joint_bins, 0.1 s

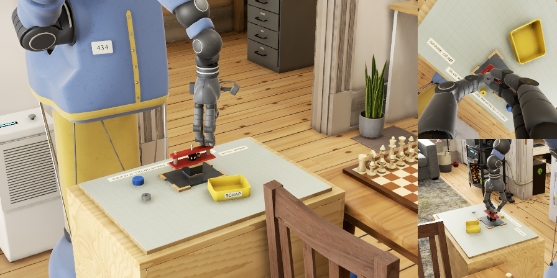R joints 143 -3 -146 109 -22 36 -123, 694 51 120, 0 -1 -100, 75 -66 1, 9, tips 0 -17 176, 15 15 177, -15 15 178. Torso joints 526. Camera 2249 -754 894, -81 42 -41, 47 88 -1

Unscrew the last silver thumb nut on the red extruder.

128 129 128 129 128 127 103 21 128 127 128 128 129 128 128 129 128 129
